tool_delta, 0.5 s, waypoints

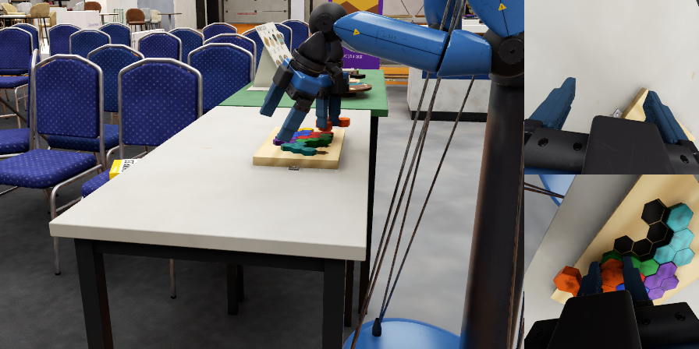R 162 300 1328, 1 100 1, -79 1 -61, 30. L 26 245 1082, -44 88 15, -32 -31 89, 94. Base. Camera 379, 0 31 95, 100 1 0

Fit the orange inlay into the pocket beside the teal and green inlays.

R545552508499500436470 B500500500
